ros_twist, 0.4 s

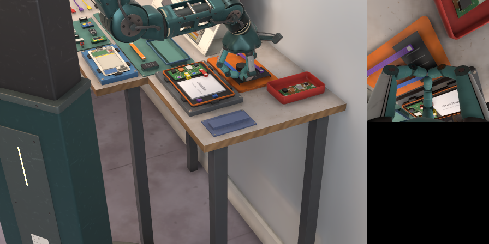R 437 -233 13, 0 0 -100, -98 18 0, 7, tips 0 -12 136, 8 5 136, -11 6 136. Base. Camera -898 -745 836, 74 38 -56, 44 -90 -4

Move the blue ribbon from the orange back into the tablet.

twist: {linear: {x: 0.000, y: -0.002, z: 0.021}, angular: {x: 0.00, y: 0.00, z: 0.00}}
gripper: {position: 0.000}
thumb: {thumb_x: 0.000, thumb_y: 0.002, thumb_z: -0.001}
index: {index_x: -0.002, index_y: -0.001, index_z: -0.001}
middle: {middle_x: 0.001, middle_y: -0.003, middle_z: -0.001}
cmd_vel: {linear: {x: 0.000, y: 0.000}, angular: {z: 0.000}}
